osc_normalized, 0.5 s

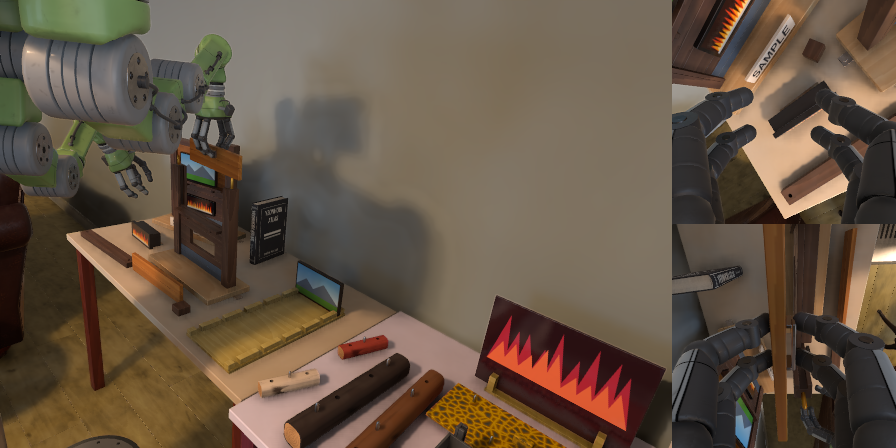R 526 237 363, 1 -1 -100, -100 0 -1, 13, tips 18 -14 146, 18 15 146, -18 15 146, -18 -15 146. L 449 524 194, 53 -1 -85, -57 -75 -35, 51, tips 19 34 147, 18 -34 147, -18 -33 146, -18 34 147. Base. Camera -129 -805 627, 71 61 -35, 68 -73 11

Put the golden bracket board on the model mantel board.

[-0.176, 0.020, -0.021, -0.002, 0.011, 0.000, 1.00, 0.000, 0.000, 0.000, 0.000, 0.000, 0.000, 0.000, 0.000, 0.000, 0.000, 0.000, 0.000, -0.002, -0.001, 0.002, 0.000, 0.000, 0.000, 0.18, 0.000, 0.000, 0.000, 0.000, 0.000, 0.000, 0.000, 0.000, 0.000, 0.000, 0.000, 0.000, 0.000, 0.000, 0.000]
